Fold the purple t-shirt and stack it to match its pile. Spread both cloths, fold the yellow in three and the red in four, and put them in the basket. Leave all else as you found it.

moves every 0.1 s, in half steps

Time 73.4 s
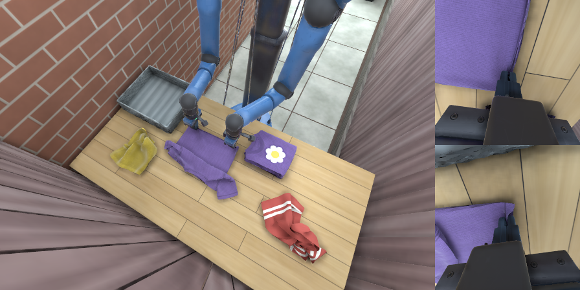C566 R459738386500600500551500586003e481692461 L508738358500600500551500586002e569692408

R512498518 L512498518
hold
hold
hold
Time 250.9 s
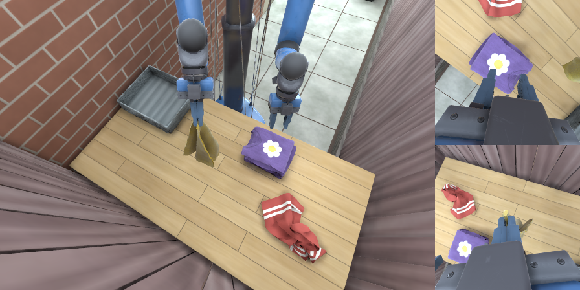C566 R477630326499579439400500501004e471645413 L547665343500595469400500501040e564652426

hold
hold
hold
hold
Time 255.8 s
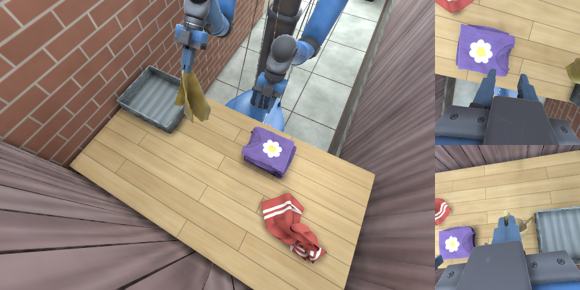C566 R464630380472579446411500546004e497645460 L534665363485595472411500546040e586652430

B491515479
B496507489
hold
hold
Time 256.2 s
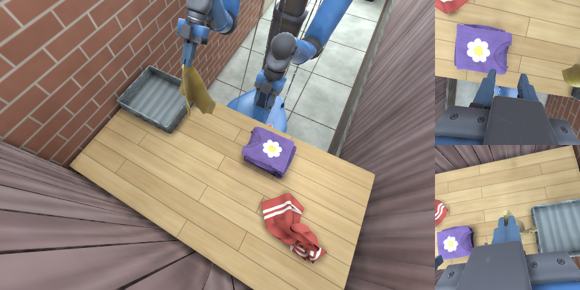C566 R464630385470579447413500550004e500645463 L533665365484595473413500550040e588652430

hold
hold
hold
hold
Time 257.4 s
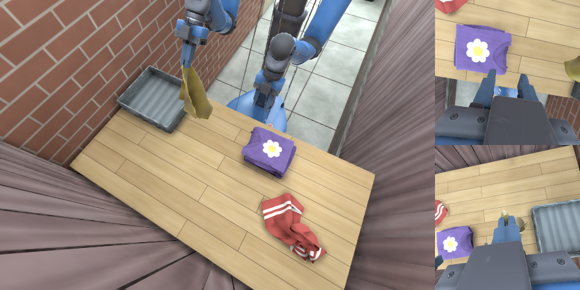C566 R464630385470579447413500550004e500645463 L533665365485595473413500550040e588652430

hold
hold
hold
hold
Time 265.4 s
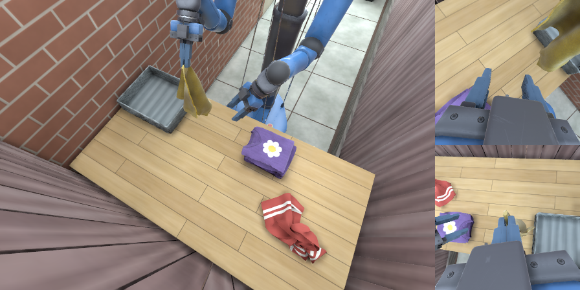C566 R463630384485579440403500525004e496645465 L503671363437577488480499598055e589652428

R501500502500492500500 L455512506500526516500
R500500500500492500500 L455512506500526516500
R500498500500492500500 L455510506501526515500
R500498500500492500500 L456510508501526515500
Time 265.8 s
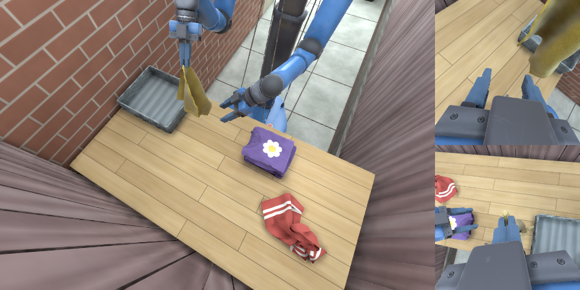C566 R463630384488579440402500519004e495645465 L493674364428569503501497600055e586650424

R500500500500492500500 L456510508500526516500
R500500500500490500500 L455510506500526516500
R501500502500490500500 L455510506501526515500
R501500502500492500500 L458510507501526515500
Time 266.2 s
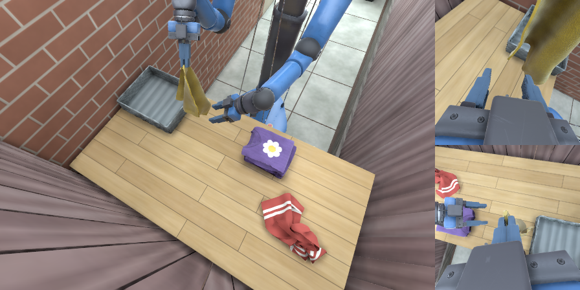C566 R463630385492579439401500513004e494644465 L483676365422560518521498598055e581645418

R500500500500492500500 L458510507501526515500
R502498499500492500500 L461510507500524513500
L478506505500514509500
hold
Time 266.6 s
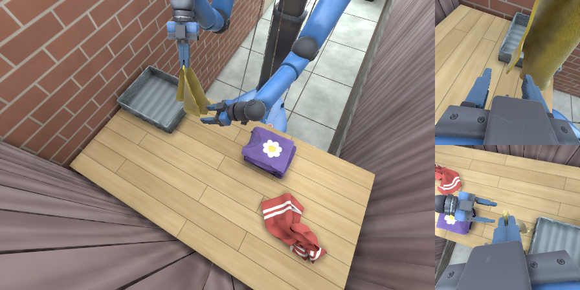C566 R463630384494579439400500509004e493644465 L477678367421553530535499594055e575638410

L501498502
hold
hold
hold
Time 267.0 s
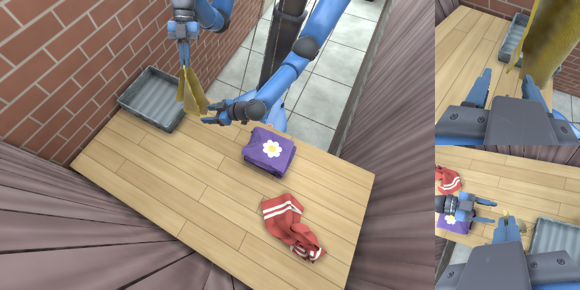C566 R464630384494579439400500509004e493644465 L477678367420553529535500594055e575638411

L499500498
hold
hold
hold
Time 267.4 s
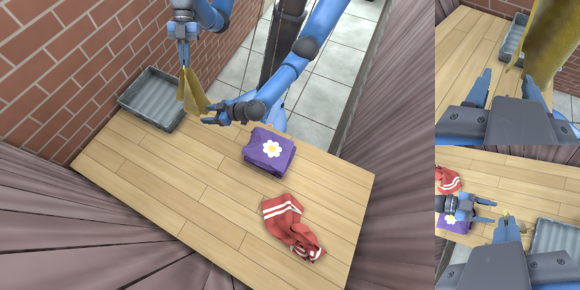C566 R463630384494579439400500509004e493644465 L477678366421553529535500594055e574638410

hold
hold
hold
hold
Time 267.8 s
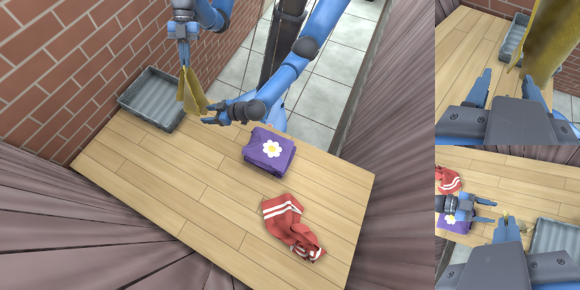C566 R464630384494579439400500509004e493644465 L477678367421553529535500594055e574638410

hold
hold
hold
hold
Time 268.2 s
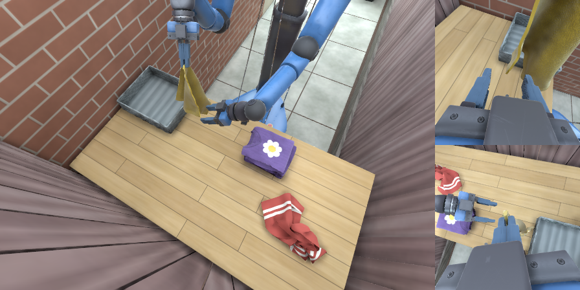C566 R463630384494579439400500509004e493644465 L477678367421553529535500594055e574638410

hold
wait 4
L488508507498500501490
L475516513
L470518516
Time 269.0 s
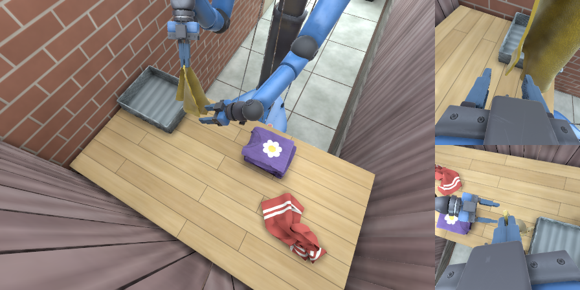C566 R464630384494579439400500509004e493644465 L474680368420553529535500594055e573638411

L470518516
L470518516
L474516514
L484510509
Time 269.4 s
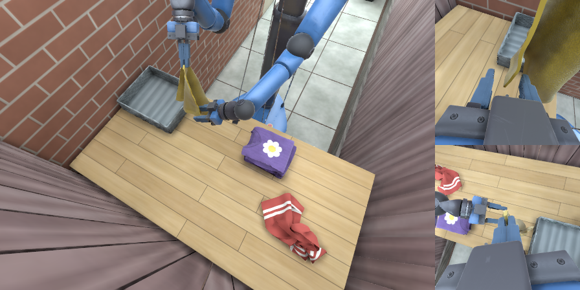C566 R463630384494579439400500509004e493644465 L468683371420553529535500594045e569635410

hold
hold
L502498499500500500460
L500500500502500499460
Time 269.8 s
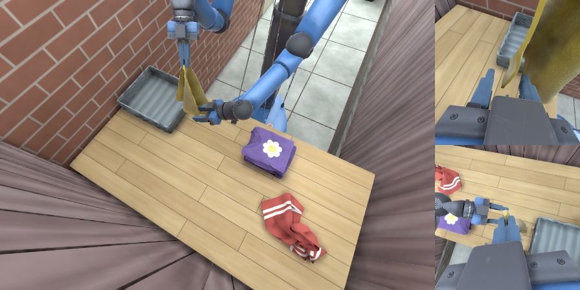C566 R463630384494579439400500509004e493644465 L467684372420553529535500594045e568634410

L500500500500500500460
hold
L501498502500500500465
hold
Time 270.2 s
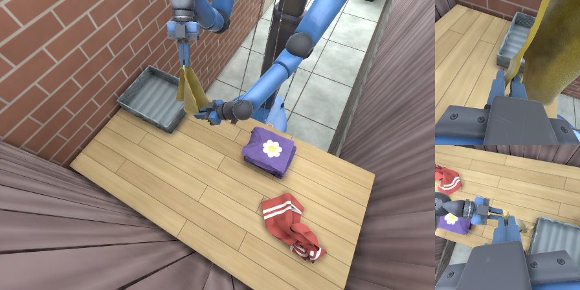C566 R463630384494579439400500509004e493644465 L467684371420553529535500594014e568634410

hold
hold
L500500500
hold
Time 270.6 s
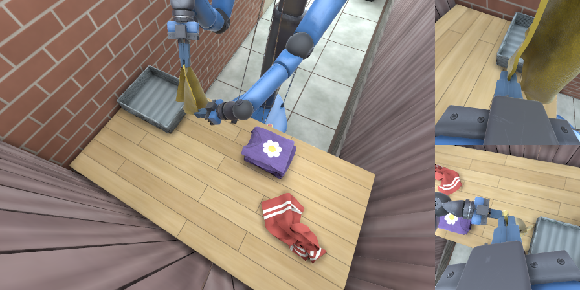C566 R464630384494579439400500509004e493644465 L467684372420553529535500594003e568634410

hold
hold
hold
hold
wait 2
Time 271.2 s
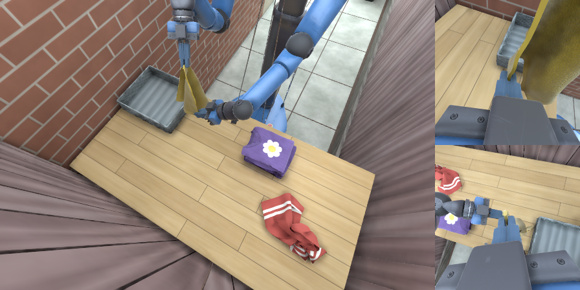C566 R463630384494579439400500509004e493644465 L467684372420553529535500594003e568634410

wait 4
B501499500
B506498500
B513495500
R496502497 B519492499
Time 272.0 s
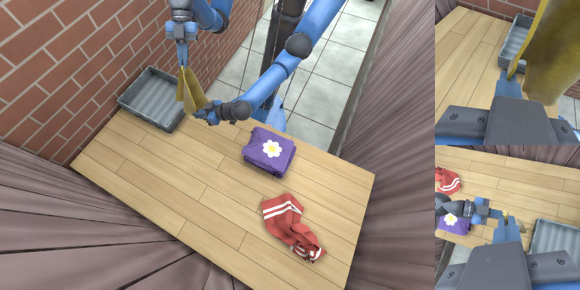C566 R462629383494579439400500509004e491644464 L466684370420553529535500594003e566634408

B523490499
B526489499
B528489499
B527489498
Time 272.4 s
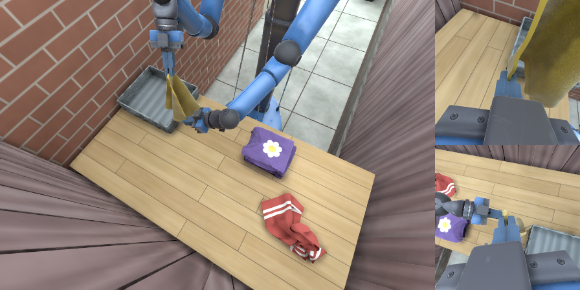C566 R449630374494579439400500510004e481644456 L453685362421553530535500594003e556634401

B525490498
B521491499
B516493500
B510496500
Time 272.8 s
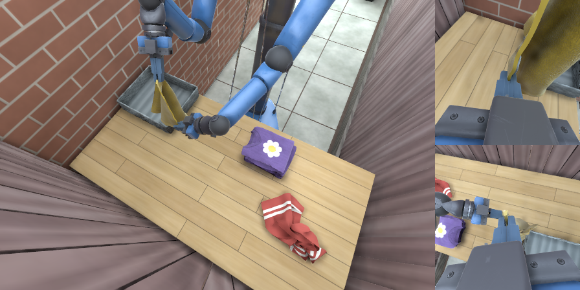C566 R442630369494579439401500510004e473644450 L445685356421553530535500594003e547634395

hold
hold
hold
hold
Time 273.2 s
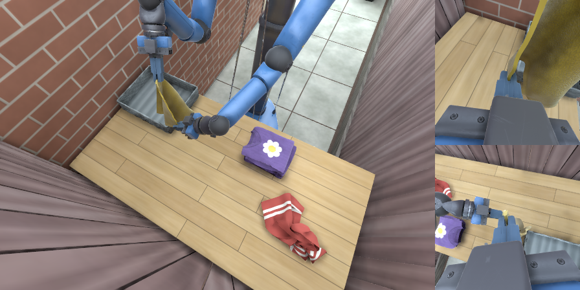C566 R442630369494579439401500510004e472644450 L446684356421553530535500594003e547634394

hold
hold
hold
hold
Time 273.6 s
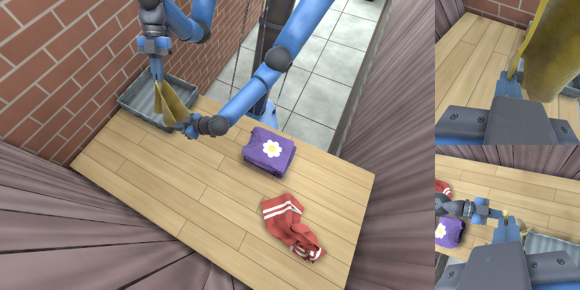C566 R442630369494579439401500510004e472644450 L445684356421553530535500594003e547634394

hold
hold
hold
hold
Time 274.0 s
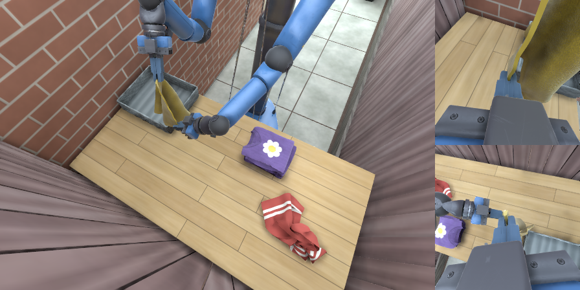C566 R442630369494579439401500510004e472644450 L446684356421553530535500594003e547634394

hold
hold
hold
hold
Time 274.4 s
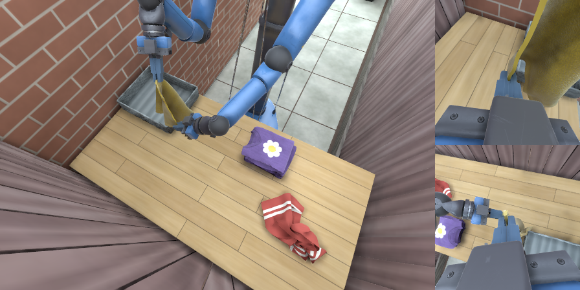C566 R442630369494579439401500510004e472644450 L445684356421553530535500594003e547634394

hold
hold
hold
hold
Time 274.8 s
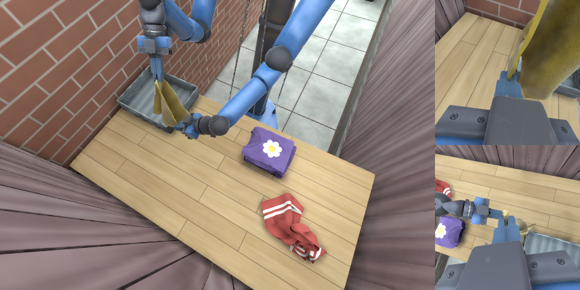C566 R442630369494579439401500510004e472644450 L445684356421553530535500594003e547634394

hold
hold
hold
hold
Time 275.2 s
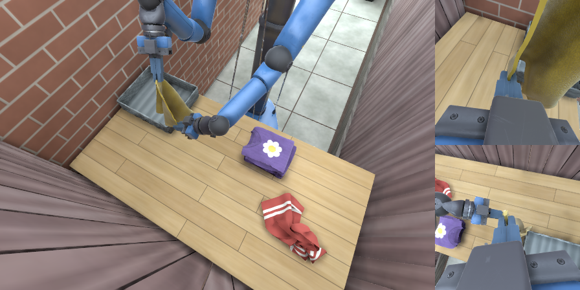C566 R442630369494579439401500510004e472644450 L445684356421553530535500594003e547634394

hold
hold
hold
hold
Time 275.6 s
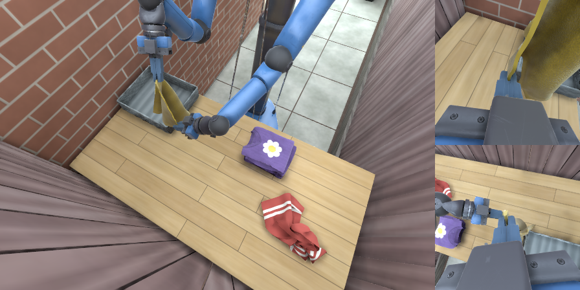C566 R442630369494579439401500510004e472644450 L445684356421553530535500594003e547634394

hold
hold
hold
hold
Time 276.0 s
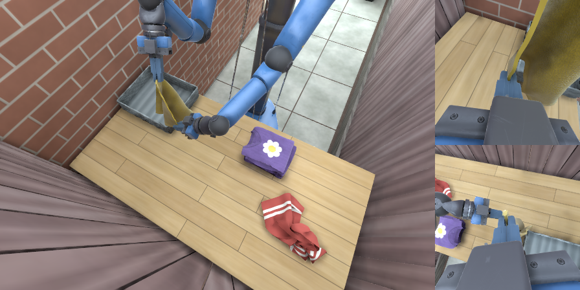C566 R442630369494579439401500510004e472644450 L445684356421553530535500594003e547634394

hold
hold
hold
hold
